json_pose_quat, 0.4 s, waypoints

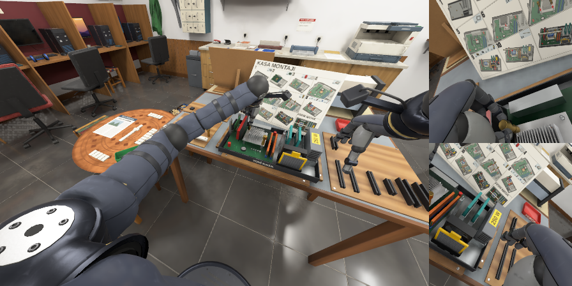R 499 -151 996, 0 0 -100, 100 0 0, 96, tips 15 -12 123, 21 106 124, 4 106 125, -13 107 122, -28 104 102. L 695 128 889, 0 0 -100, -96 -28 0, 3, tips 15 -33 124, 16 -59 125, 7 -44 65, -9 -41 57, -21 -40 52. Base. Camera 125 36 1263, 66 32 -68, 44 -90 0
{"right": {"position": [0.499, -0.151, 0.996], "rotation": [0.000, -0.707, -0.707, 0.000], "gripper": 0.096, "thumb": [0.015, -0.012, 0.123], "index": [0.021, 0.106, 0.124], "middle": [0.004, 0.106, 0.125], "ring": [-0.013, 0.107, 0.122], "little": [-0.028, 0.104, 0.102]}, "left": {"position": [0.695, 0.128, 0.889], "rotation": [0.002, -0.798, 0.602, -0.001], "gripper": 0.003, "thumb": [0.015, -0.033, 0.124], "index": [0.016, -0.059, 0.125], "middle": [0.007, -0.044, 0.065], "ring": [-0.009, -0.041, 0.057], "little": [-0.021, -0.040, 0.052]}, "base": [0.000, 0.000, 0.000]}

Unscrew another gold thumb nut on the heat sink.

{"left": {"position": [0.695, 0.128, 0.890], "rotation": [0.002, -0.798, 0.603, -0.003], "gripper": 0.008, "thumb": [0.014, -0.029, 0.124], "index": [0.017, -0.063, 0.125], "middle": [0.007, -0.044, 0.066], "ring": [-0.010, -0.041, 0.059], "little": [-0.021, -0.040, 0.053]}}
